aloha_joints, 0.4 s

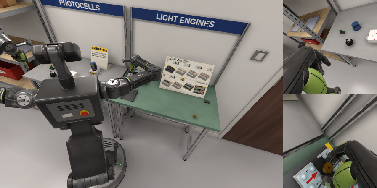R joints 87 71 -95 92 68 -51 36, 545 -429 81, 0 -1 -100, 99 -12 0, 30, tips 15 25 124, 23 70 126, 7 69 125, -10 41 65, -22 39 59. L joints 144 74 -104 123 89 -98 63, 379 331 334, -1 0 -100, -95 -32 1, 36, tips 15 -12 124, 15 -82 125, 6 -43 74, -10 -40 66, -22 -39 59. Torso joints 427. Base. Camera -562 -219 870, 68 -20 -70, -23 -97 5
[2.507, 1.295, -1.820, 2.151, 1.549, -1.715, 1.099, 0.37, 0.015, -0.012, 0.124, 0.015, -0.082, 0.125, 0.006, -0.043, 0.074, -0.010, -0.040, 0.066, -0.022, -0.039, 0.059, 1.526, 1.246, -1.666, 1.604, 1.178, -0.882, 0.631, 0.31, 0.015, 0.025, 0.124, 0.023, 0.070, 0.126, 0.007, 0.069, 0.125, -0.010, 0.041, 0.065, -0.022, 0.039, 0.059, 0.427, 0.000, 0.000, 0.000]

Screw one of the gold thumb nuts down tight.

[2.507, 1.295, -1.820, 2.151, 1.548, -1.716, 1.099, 0.38, 0.015, -0.012, 0.124, 0.015, -0.081, 0.125, 0.006, -0.044, 0.074, -0.010, -0.040, 0.066, -0.021, -0.039, 0.060, 1.452, 1.220, -1.562, 1.354, 1.813, -0.858, -0.442, 0.31, 0.015, 0.025, 0.124, 0.023, 0.069, 0.126, 0.007, 0.069, 0.125, -0.010, 0.041, 0.065, -0.021, 0.039, 0.059, 0.427, 0.000, 0.000, 0.000]
